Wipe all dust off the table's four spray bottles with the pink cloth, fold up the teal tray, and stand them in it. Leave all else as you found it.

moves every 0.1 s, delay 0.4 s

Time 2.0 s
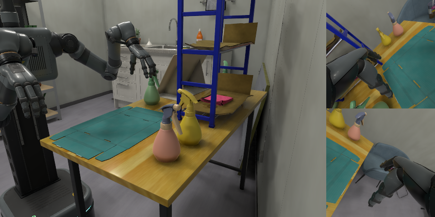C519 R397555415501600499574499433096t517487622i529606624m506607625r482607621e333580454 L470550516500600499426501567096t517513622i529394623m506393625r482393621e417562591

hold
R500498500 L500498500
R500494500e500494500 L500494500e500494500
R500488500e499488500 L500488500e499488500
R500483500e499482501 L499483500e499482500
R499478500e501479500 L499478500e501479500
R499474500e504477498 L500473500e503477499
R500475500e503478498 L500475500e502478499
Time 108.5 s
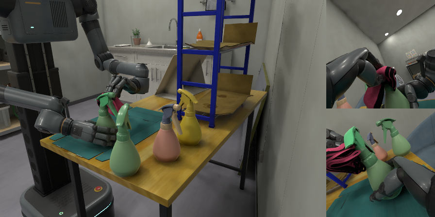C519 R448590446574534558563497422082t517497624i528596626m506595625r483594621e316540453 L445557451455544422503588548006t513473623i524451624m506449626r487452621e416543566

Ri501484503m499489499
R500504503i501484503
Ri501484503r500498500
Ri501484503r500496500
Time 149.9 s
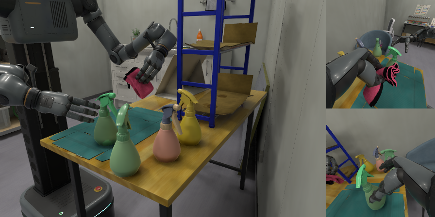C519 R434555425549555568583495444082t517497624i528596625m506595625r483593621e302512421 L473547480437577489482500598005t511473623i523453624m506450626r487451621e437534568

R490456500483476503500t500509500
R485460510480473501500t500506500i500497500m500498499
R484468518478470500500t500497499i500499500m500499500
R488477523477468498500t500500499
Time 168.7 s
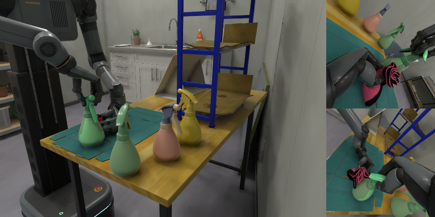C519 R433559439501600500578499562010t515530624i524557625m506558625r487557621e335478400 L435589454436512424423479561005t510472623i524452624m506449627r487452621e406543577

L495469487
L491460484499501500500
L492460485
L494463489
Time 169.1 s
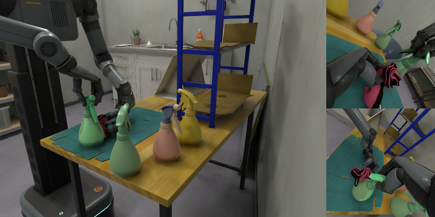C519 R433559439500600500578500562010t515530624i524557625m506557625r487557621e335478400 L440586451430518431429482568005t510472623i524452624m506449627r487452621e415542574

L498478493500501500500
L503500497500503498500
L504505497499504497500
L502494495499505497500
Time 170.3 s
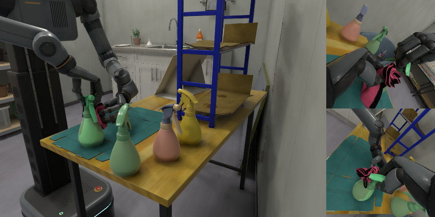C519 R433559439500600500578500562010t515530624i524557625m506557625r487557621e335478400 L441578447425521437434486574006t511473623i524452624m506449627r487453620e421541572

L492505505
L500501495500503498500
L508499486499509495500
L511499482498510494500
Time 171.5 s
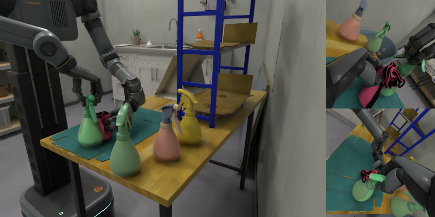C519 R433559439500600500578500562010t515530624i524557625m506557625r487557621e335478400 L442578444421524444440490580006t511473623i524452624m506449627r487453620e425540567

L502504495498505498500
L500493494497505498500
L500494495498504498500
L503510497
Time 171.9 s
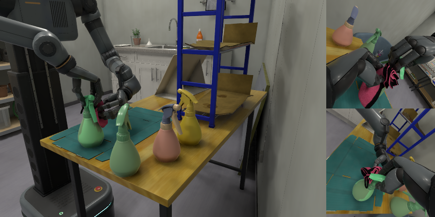C519 R433559439500600500578500562011t515530624i524557625m506557625r487557621e335478400 L439569443420524445441491580006t511473623i524452624m506449627r487453620e426539569

L509527498499501500500
L515538497499502500500
L515539497499503499500
L509536497
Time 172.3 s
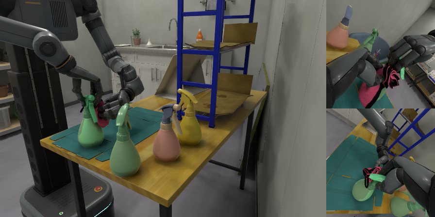C519 R433559439500600500578500562011t515530624i524557625m506557625r487557621e335478400 L440570442418525449446495584006t511473623i524452624m506449627r487453620e428539566

R499504501 L502526502501498500500
L497514509503494502500
L494506511503494502500
L495502506502497501500
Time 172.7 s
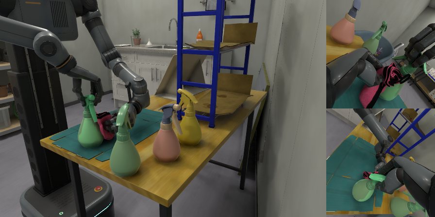C519 R433559439500600500578500562010t515530624i524557625m506557625r487557621e335478400 L447585442417525451448497586006t511473623i524452624m506449627r487453620e430538554

hold
hold
L497501499
hold
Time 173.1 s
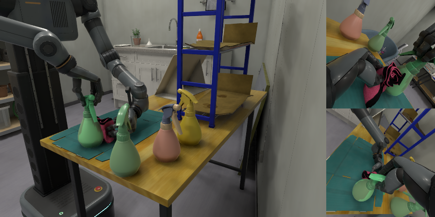C519 R433559439500600500578500562010t515530624i524557625m506557625r487557621e335478400 L447588445419524446443493582006t511473623i524452624m506449627r487453620e427539557

Le486505494
Le477508488
Le475507486
L497500498e476505484
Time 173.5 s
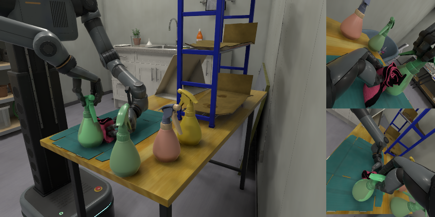C519 R433559439500600500578500562010t515530624i524557625m506557625r487557621e335478400 L447588445420524446443493582006t511473623i524452624m506449627r487453620e427539558

L496500499500500501500e479503484
L497501499e487501490
hold
hold
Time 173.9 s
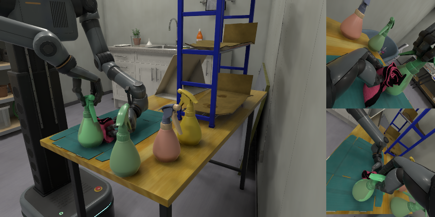C519 R433559439500600500578500562010t515530624i524557625m506557625r487557621e335478400 L447588445420525446443493582006t511473623i524452624m506449627r487453620e417542553

R499500501 L502499502e505500505
R499496501500501500500 L507498505e511499510
R500495500500509500500 L511497508e514498512
R500495500500519500500 L513496509e515497512
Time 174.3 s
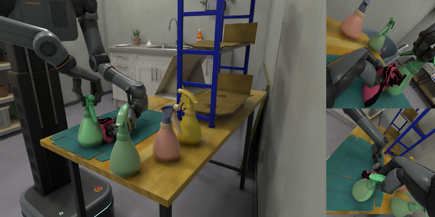C519 R433559439500600500578500562010t515530624i524557625m506557625r487557621e335478400 L447588445420524446443493582006t511473623i524452624m506449627r487453620e415542550

R498497502500529500500e481522504 L511496508e513497510
R498499501499537500500 L507497505e509498507
R498500500499543500500 L506498505e508498505
R499499500499545500500 L507498505e508497505
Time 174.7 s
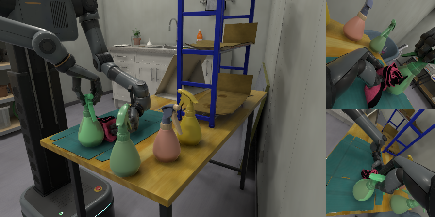C519 R433557439500600500586500550011t515530624i524557625m506557625r487557621e332478400 L451587448419524446443492582006t511473623i524452624m506449627r487453620e420542555

R499499501499546500500 L506498504e507498504
R500499501499547499500 L504498503500501499500
R499499501499547500500 L502497501499502499500
R498499501499547501500 L501496500
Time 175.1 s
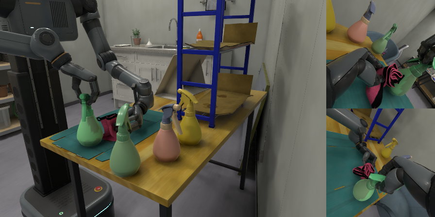C519 R432557439499600500600501493011t515530624i524557625m506557625r487557621e326493404 L454586450419524446443492582006t511473623i524452624m506449627r487453620e424541558

R499499501499547501500e536530519 L499498499
R500499502499547501500 L497500499e503499502
R500499502499540501500 L496501498e504498502
R499500502499530501500 L496502498e504499502
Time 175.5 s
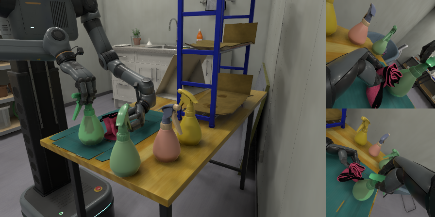C519 R431557439500600501572500430011t515530624i524557625m506557625r487557621e334509411 L455585450419524447444494583006t511473623i524452624m506449627r487453620e425540558

R498503501499518501500 L490503494e500501499
R498507501 L483504490e495502497
R499507500 L481505488e496501497
R500505501 L483505490e501500499
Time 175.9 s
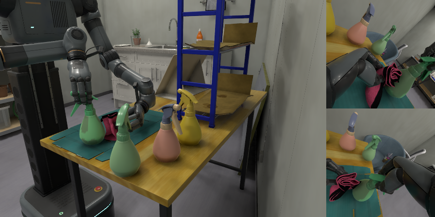C519 R432557440501600500521500402011t515530624i524557625m506557625r487557621e346519420 L453585450419524447444494583006t511473623i524452624m506449627r487453620e426540559

L490503494e503500500
L496502497
hold
hold
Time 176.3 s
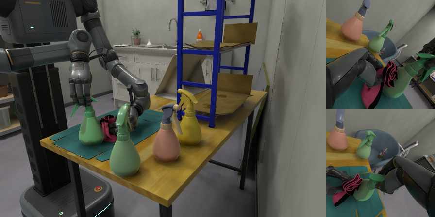C519 R431559440501600500515500401010t515530624i524557625m506557625r487557621e348521421 L446587445419524447444494583006t511473623i524452624m506449627r487453620e426540558

L497500497500501500500
L499502494499503499500
L501503490497506498500
L500494490497505498500
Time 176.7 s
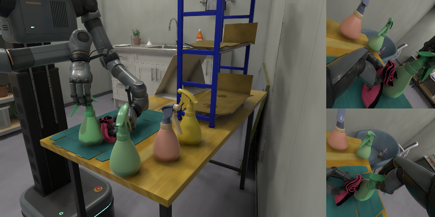C519 R431558440501600499515499401010t515530624i524557625m506557625r487557621e348521421 L446587445419524447444494583006t511473623i524452624m506449627r487453620e426540558

L496480493
L488468498501499500500
L481462502502497501500
L482462502501497502500
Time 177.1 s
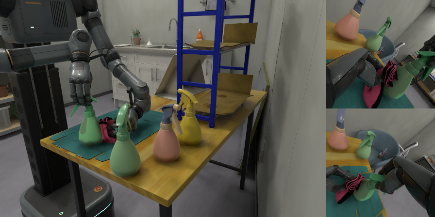C519 R431558440501600499515499401010t515530624i524557625m506557625r487557621e348521421 L447587443416525451449497586006t511473623i524452624m506449627r487453620e429538553

L487466500
L493483500500498502500
L497503502501496503500
L497504503502495503500
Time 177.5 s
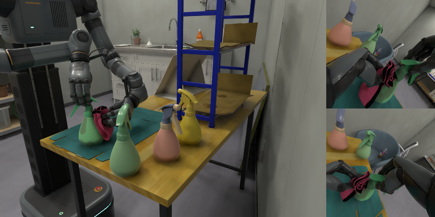C519 R431559440501600499515499401010t515530624i524557625m506557625r487557621e348521421 L442572443418526449447495584006t511473623i524452624m506449627r487453620e426540564

L495493503502495503500
L496498502501496503500
L501515502
L508532503500501500500
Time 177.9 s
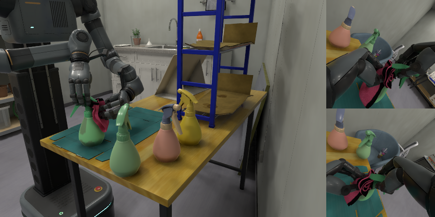C519 R431559440501600499515499401010t515530624i524557625m506557625r487557621e348521421 L440569444419524446443493582006t511473623i524452624m506449627r487453620e425540568

L514540504500502499500
L513540502
L508535501500501500500
L505523496499503499500
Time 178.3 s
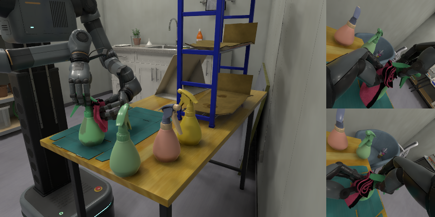C519 R431559440501600499515499401010t515530624i524557625m506557625r487557621e348521421 L440572445421523443440491579006t511473623i524452624m506449627r487453620e422541570

L504510490498507497500
L501503495500503499500
L495501506502494503500
L489502515503489505500
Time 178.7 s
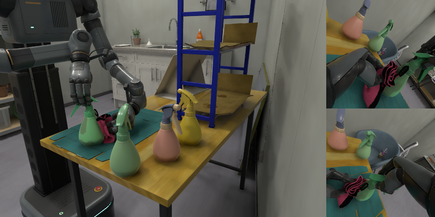C519 R431558440501600499515499401010t515530624i524557625m506557625r487557621e348521421 L446587447420523444442492581006t511473623i524452624m506449627r487453620e424541562

L486501517504488506500
L488492510503491505500
L490480500
L488468491
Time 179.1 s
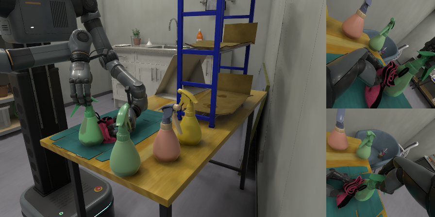C519 R431558440501600500515499401010t515530624i524557625m506557625r487557621e348521421 L446588447421522443440491580006t511472623i524452624m506449627r487453620e425540560

L486461487
L488461489
L491465492
L495484498500498502500
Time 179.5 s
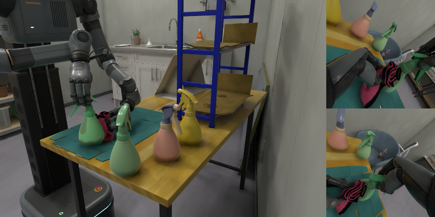C519 R431558440500600499515499401010t515530624i524557625m506557625r486558621e348521421 L442581450426521436433485573005t511472623i524452624m506449627r487453620e418542572

L498504503500495504500
L496505503499494505500
L494493501499493505500
L495497501500495504500
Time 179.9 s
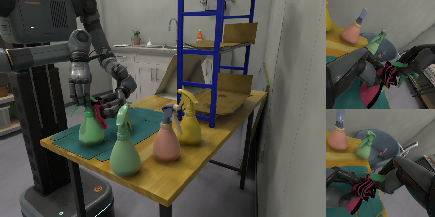C519 R431559440501600499515499401010t515530624i524557625m506557625r486558621e348521421 L439568447426521436433485573005t511472623i524452624m506449627r487453620e418541575

L499513503
L502531509500499501500
L504540514500498501500
L502540512
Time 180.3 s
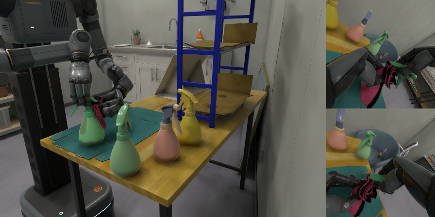C519 R431559440501600499515499401010t515530624i524557625m506557625r486558621e348521421 L437568448431516430428481567005t510472623i524452624m506449627r487453620e413542578

L500536506
L504523499500503499500
L508511493501507496500
L501503494500502498500
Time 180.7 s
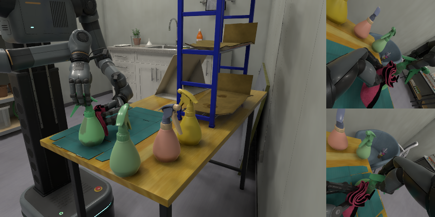C519 R431558440501600499515499401010t515530624i524557625m506557625r486558621e348521421 L438582454432515428427480565005t510472623i524452624m506449627r487453620e411542578

L489501501499493504500
L480501507498488507500
R499505501 L477500509497487508500
L484491504498491506500
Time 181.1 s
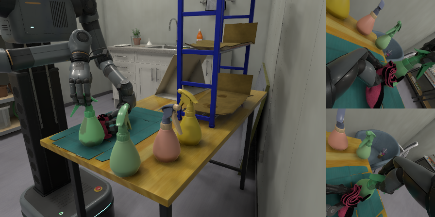C519 R431558440501600499515499401010t514530624i524557625m506557625r486558621e348521421 L441589453430517431429482568005t511472623i524452624m506449626r487453620e414542574

L495479497499496503500
R501505501501500501500 L503468489500500500500
L506461483500503499500
L506460483500503499500
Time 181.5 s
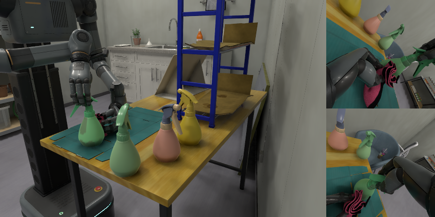C519 R431558440501600499515499401010t514530624i524556625m506558625r486558621e348521421 L434587456440509420421477557005t510472623i524452624m506449627r487453620e402543580

L503465488
L501483495500499500500
L500504501499498501500
L499505501499498501500
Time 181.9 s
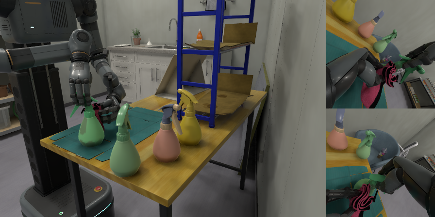C519 R431558440500600499515499401010t514530624i524556625m506558625r486558621e348521421 L435572452438510422422477559005t510472623i524452624m506449627r487453620e406542581

L499492498499497501500
L499497499
L499516503500499501500
L497532509499498501500
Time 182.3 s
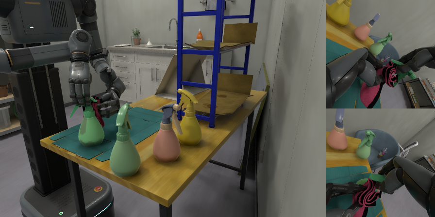C519 R431559440500600499515499401010t514530624i524557625m506558625r486558621e348521421 L435569451439509421421477558005t510472623i524452624m506449627r487453620e404542581

L493540515499496502500
L492540513499497502500
L493535507
L502521500501502499500
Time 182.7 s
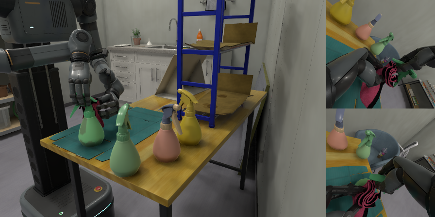C519 R431559440501600499515499401010t514530624i524557625m506558625r486558621e348521421 L434574452442507419420477556005t510472623i524452624m506449627r487453620e405542583

L510509497503506497500
L511502496503506497500
L506501497
hold
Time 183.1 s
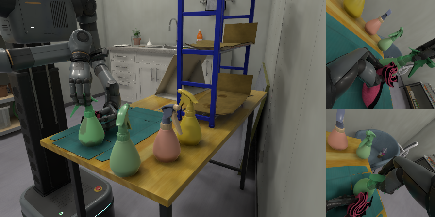C519 R431558440501600499515499401010t514530624i524556625m506558625r486558621e348521421 L432588456443506418419477554005t510472623i524452624m506449627r487453620e402543581

hold
hold
R501500501 L504499502
R501496501501498501500 L507498506
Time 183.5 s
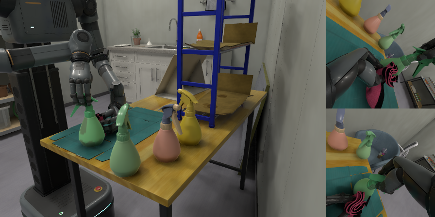C519 R431558440500600499515499401010t514530624i524557625m506558625r486558621e348521421 L434589456439510422422477558005t510472623i524452624m506449627r487453620e407542580

R501495501500490500500 L508498508
R500495500500480500500 L507499509
R499497499501468500500e476477477 L506499509
R499498498501458500500 L507499509
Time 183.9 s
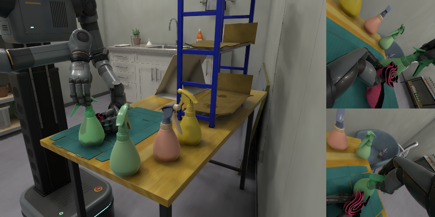C519 R431558440500600500516500401011t515530624i524557625m506557625r486558621e348521421 L436588457439510422422477558005t510472623i524452624m506449627r487453620e407542581

R500498498501454500500 L506499508
R501499499501453499500e468464479 L506499507
R502499500501453499500 L506498507
R501498500501453499500 L505498507
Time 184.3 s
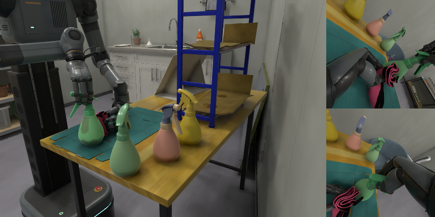C519 R431557440499600499557500418011t515530624i524557625m506557625r486558621e339512413 L439588461439510422422477558005t510472623i524452624m506449627r487453620e408541583

R501498500501453499500 L504497504
R501498500501453500500 L503495500
R502498499502456500500e510460489 L502494497499499500500
R503498499502460499500 L502494497
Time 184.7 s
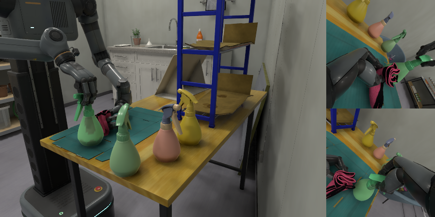C519 R432557439499600499594500465011t515530624i524557625m506557625r486558621e330501407 L441587463439510422422477558005t510472623i524452624m506449627r487453620e408541584

R503498499501462499500 L501494497
R502498499500463499500 L500495497
R502498500500463500500 L499496497
R502498501501459501500 L499495497
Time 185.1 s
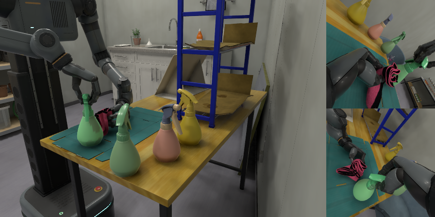C519 R432558440499600500593501537011t515530624i524557625m506557625r486558621e330482401 L442585463439510421422478558005t510472623i524452624m506449627r487453620e409541585

R502497503501457501500 L498495497
R501497504502463500500 L497495497
R500498503502472500500 L496496496
R500503501501485500500 L491499490
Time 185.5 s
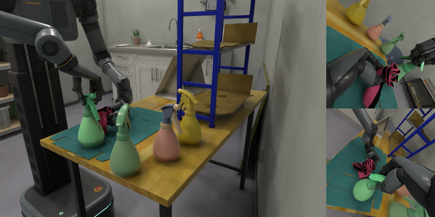C519 R433558439500600499558501581011t515530624i524557625m506557625r486558621e341477400 L442583462439510421422478558005t510472623i524452624m506449627r487453620e409540585

R500507501500495500500 L487501484
R499506500 L487502483
R499505500 L489501486
L494501493
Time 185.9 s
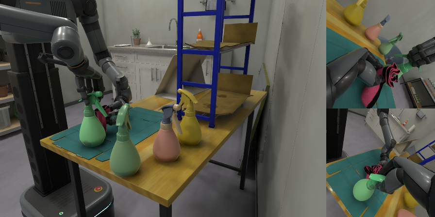C519 R433557440500600500521500598011t515530624i524557625m506557625r486558621e348481402 L441581460439510421422478558005t510472623i524452624m506449627r487453620e410540586

hold
L499500499
hold
L499499498
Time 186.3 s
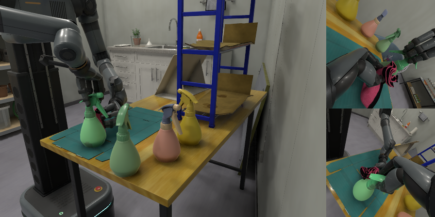C519 R434559440501600500519500598010t515530624i524557625m506557625r486558621e350482402 L436582454439509421421478558005t510472623i524452624m506449627r487453620e409542582

R498504500 L498490494500499501500
L498478489
R498504500500500501500 L500471488
Rt505539482r500495498 L502472490500500500500
